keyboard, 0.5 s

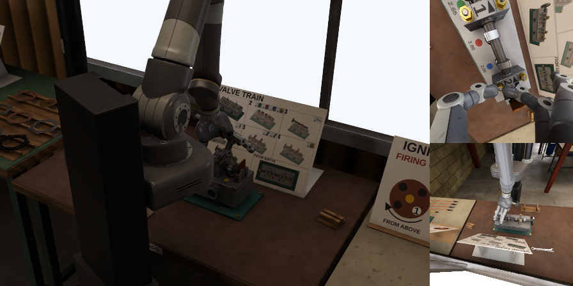R 12 918 1458, 14 98 10, 81 -18 56, 6, tips 0 -18 158, 30 105 171, 0 12 160, -30 108 170. Base. Camera 1078, 0 51 86, 100 0 0

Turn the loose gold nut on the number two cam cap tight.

> s2 e54 x6 index 0 -6 3 ring 0 -3 2
